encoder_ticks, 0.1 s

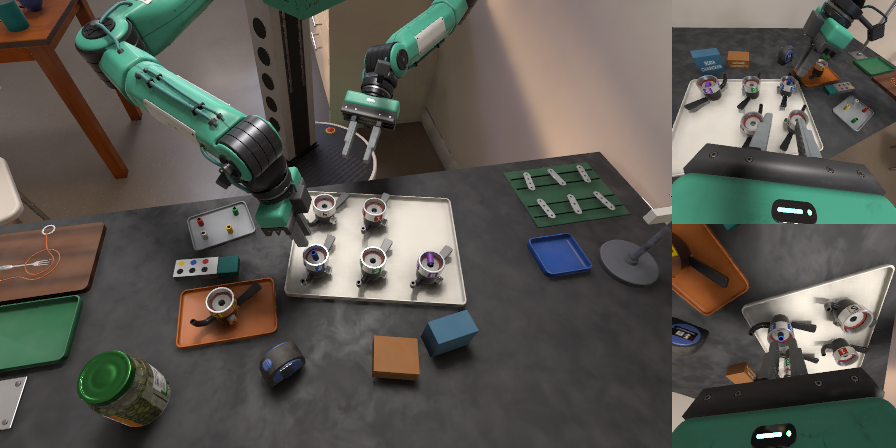R joints 47 75 -47 82 88 -74 -31, 593 -601 109, 25 16 -95, -54 84 0, 15. L joints 70 -13 -87 72 -136 34 30, 552 -399 149, 31 -81 -50, -93 -37 1, 34. Torso joints 583. Camera 902 -853 655, -41 46 -79, 74 67 0
2578,2896,1516,2978,3050,1203,1696,15,2839,1896,1054,2866,495,2437,2386,34,583

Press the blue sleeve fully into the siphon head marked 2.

2611,2850,1502,2956,2982,1162,1790,15,2839,1895,1054,2866,494,2438,2387,34,583
